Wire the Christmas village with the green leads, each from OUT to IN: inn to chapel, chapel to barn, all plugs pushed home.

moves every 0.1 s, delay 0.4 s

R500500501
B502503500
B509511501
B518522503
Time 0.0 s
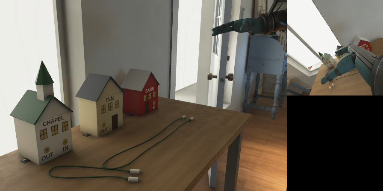C516 R562505453423522440440509580081t513490603i518589604m503590605e622474386

B527533504
B534541505
B539547505
B542550506
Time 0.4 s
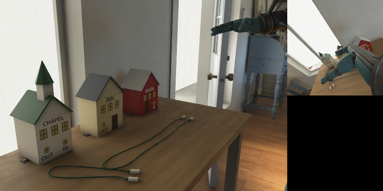C516 R560505452423521440440509580081t513490603i518589604m503590605e620474385

B542551506
R499500500 B540548505
B535543504
B529535504
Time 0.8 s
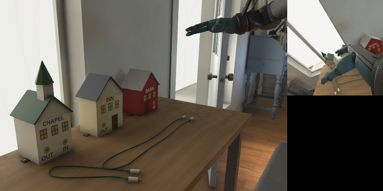C516 R537505446424522439439509579081t513490603i518589604m503590605e601474380

B521526503
B512515502
hold
hold
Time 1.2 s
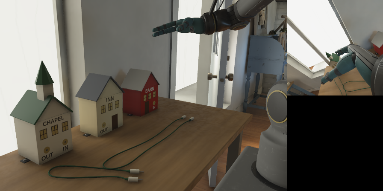C516 R512505439425522438438509578081t513490603i518589604m503590605e576474374

hold
hold
hold
Rm500499500
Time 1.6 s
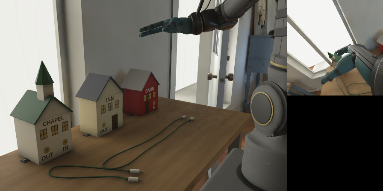C516 R505505436425522437437509577081t513490603i518589604m503590605e567474371

Ri498500500m500487500
Ri497500500m500460488
Ri496500500m501454471
Ri497500500m502465461
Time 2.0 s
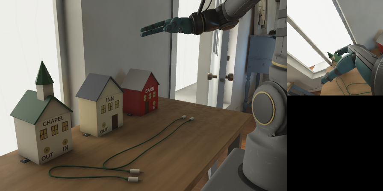C516 R505505436425522437437509578081t513490603i518589604m503590605e567474371

Rm502485469
hold
hold
hold
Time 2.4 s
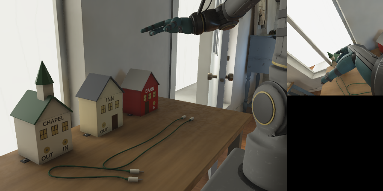C516 R505505436425522437437509578065t513490603i514589604m504545586e567474371

R500506495501496499500t500505501i499495501
R500512489502491498500t500509500i499490499
R499521481504485497500t500511495i500488493
R499526475505480496500t500513489i500487487
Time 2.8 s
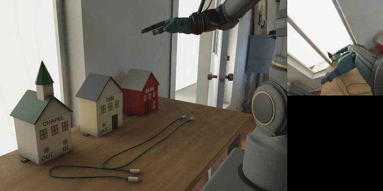C516 R505505436425522437437509578061t513490603i513589604m505537563e567474371

R498530472506477496500t500511487i500490488
R499530471506475496500t500511491i500490494
R499530471507474496500t500511495i501490498
R499529472507474496500t501510499i501495500
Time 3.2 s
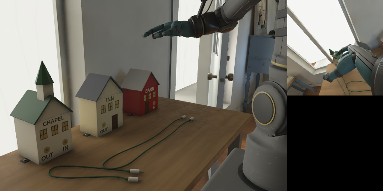C516 R505509433432525431431509572043t513501602i513575601m505537562e567474373

R498529473507474497500t501504500i501495500
R498528473507474498500
R498528475508475498500
R497528476508475499500t500501500
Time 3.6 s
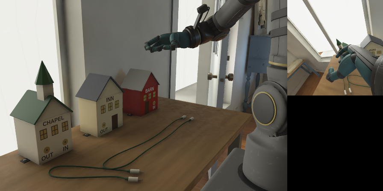C516 R506518423452532418415508552022t513515591i514562592m505537562e566474377

R495529478508475499500
R494529480508474500500t500502500
R493530483508474500500t500502499i500497499
R492531485508474501500i499500500
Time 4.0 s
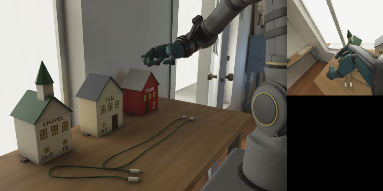C516 R506528415477540411404507528018t514517591i514559592m505537562e563475382

R490531487508475501500
R489531488508475502500i500501500
R487531491508475502500
R486531493508475503500
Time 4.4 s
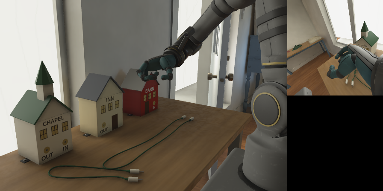C516 R505537408501547412400506502015t514520591i514558591m505537562e560477388

R485532495507475504500
R485532497507475504500
R484531499507475505500
R483531501507475505500
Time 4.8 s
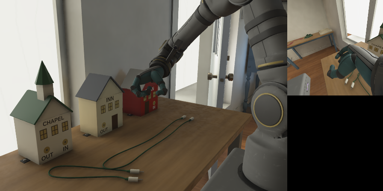C516 R502547405523555419403505476015t514520590i514558591m505537562e554481395

R482530503506475505500
R482530504506475506500
R482530506505475506500
R481530507505475506500
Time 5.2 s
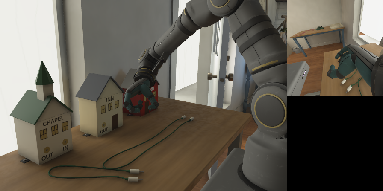C516 R498557405540562432413504451015t514520590i514558591m505537562e547486402

R480531507505475507500
R480531508504475507500
R481532508504475508500
R482533509503475508500
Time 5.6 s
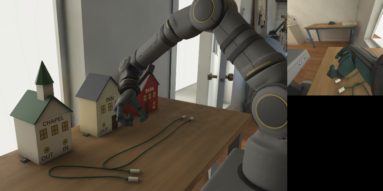C516 R493566406553568449429502430015t514520590i514558591m505537562e538494407

R482535509503475508500
R483536509503475508500
R484539508502475508500
R486539508502475508500
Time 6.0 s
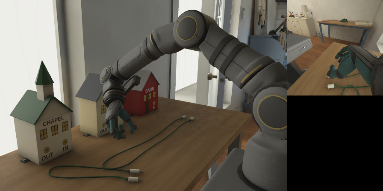C516 R487576409559574467450501414015t514520590i514558591m505537562e529505410

R491537506501478507500
R496531505501483505500
R500522503500489503500
R502514502
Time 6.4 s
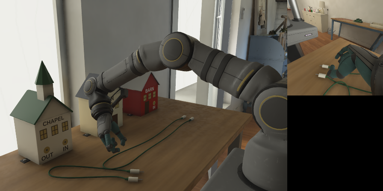C516 R482587413559579484474500403015t514520590i514558591m505537562e521518410

R502507501
hold
hold
hold
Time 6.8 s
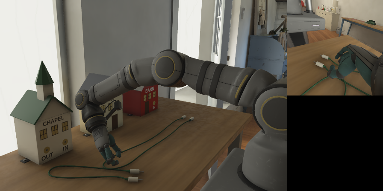C516 R480597414556582495492500400015t514520590i514558591m505537562e516528409

hold
R509506499
R518511497
R526517496500500501500
R528519496
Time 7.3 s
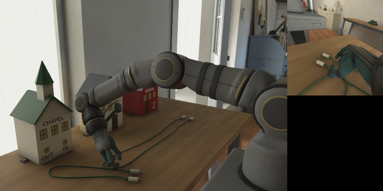C516 R481598415556583496493500400015t514520590i514558591m505537562e516529408

R523518497
R518516498t500502500i500497500
R511512499t501504500i501495500
R507509499t501504500
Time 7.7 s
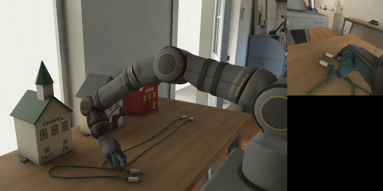C516 R485602414556583496493500400015t514520590i514558591m505537562e517526409

R504507500501500500500t500503500i500496500
Rt500502500i500495500
Rt499502501
Rt500503501i501496501
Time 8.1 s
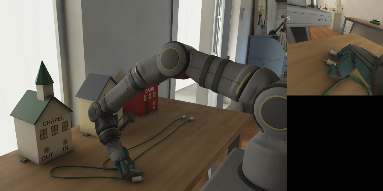C516 R491606413556583496493500400011t514523590i515555591m505537562e519523411

Ri500496501
Rt499498500i500498500
Rt500508496i501492496m500500499
Rt501518490i503484489m500500497
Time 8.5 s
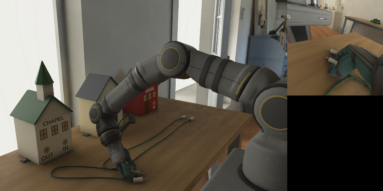C516 R491607413555583496493500400006t515525590i515550591m506537562e520523411

Rt503524485i505480484
Rt503523486m500500497
Rm500500497
Rt503522487i505480485
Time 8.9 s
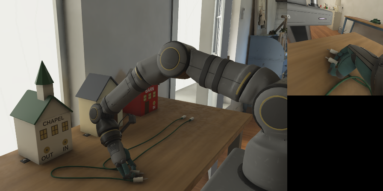C516 R491607413555583496493500400003t515526589i516547590m506537562e520523411

Rm500500497
hold
Rt503523486i505479485m500500498
Rm500500498
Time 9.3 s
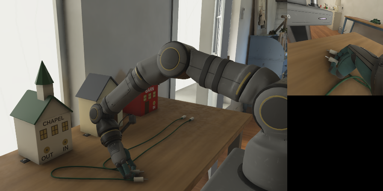C516 R491607413555583496493500400001t516529589i516547590m506537558e520523411

hold
hold
R500499500i505479484m500501498
R499494500
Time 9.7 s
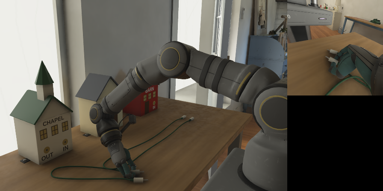C516 R491607413555583496493500400001t515529589i516547590m506537555e520523411

R498486500500502500500
R496477499501504501500t503521487i505480485
R491469497504509502500t502517490i504483488m500500499
R485465494506514503500t501513494i503486492
R480468491508519503500t501510495i502489494
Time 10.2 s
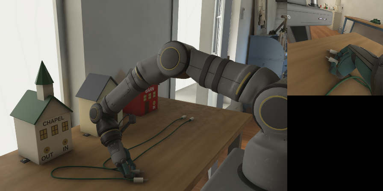C516 R491607413555583496493500400001t515529589i516547591m506538553e520523411

R478475490508523504500
R477483490508525504500m500500501
R476488491508526504500
R476492492507526504500
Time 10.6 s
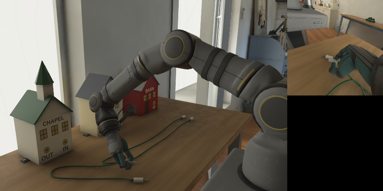C516 R488598412553584495484504401002t515529590i515548591m506538552e522516410

R476494494507526503500
R476496496506527503500
R476497498506527503500
R477498499505527503500
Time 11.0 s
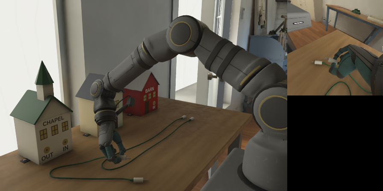C516 R481592408548587489459511410002t514528590i518548592m506538552e525508408

R477498501504527503500
R478498503504527503500
R479498504503527503500t503511495i500488493
R480498506503527502500
